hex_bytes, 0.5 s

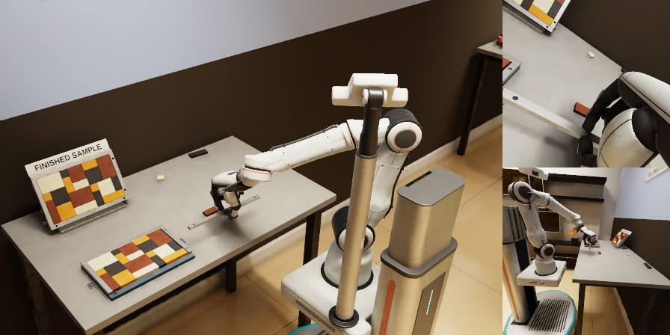R -71 1069 1479, -5 100 7, -55 -8 83, 0, tips 24 51 154, 27 80 156, 9 64 89, -14 60 80, -31 59 73. Base. Camera 1982, 1 52 86, 100 -2 0

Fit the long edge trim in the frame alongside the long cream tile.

D7F62D7258047FF767FFF800800800800800800800800800800800800800800800800800800
